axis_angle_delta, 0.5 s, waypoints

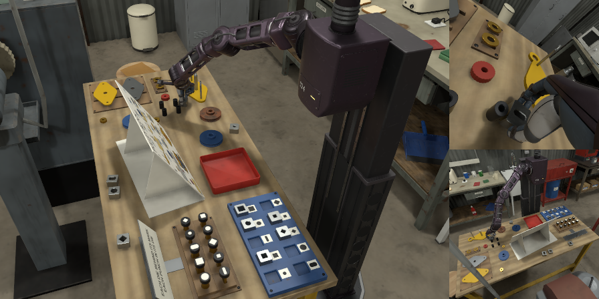R 334 -627 844, 0 0 -100, -47 -88 0, 34, tips 12 12 105, 20 58 106, 6 59 105, -9 33 56, -18 33 50. Base. Camera 666 850 1843, -25 -72 -65, -94 33 1

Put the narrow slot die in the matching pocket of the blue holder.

position: 0.0 0.0 0.0; gripper: 1.6; thumb: 0.2 2.7 -0.6; index: -0.1 -1.3 -0.4; middle: -0.1 -1.2 -0.4; ring: 0.0 0.0 -0.4; little: 0.1 0.0 -0.3
base: 0.0 0.0 0.0
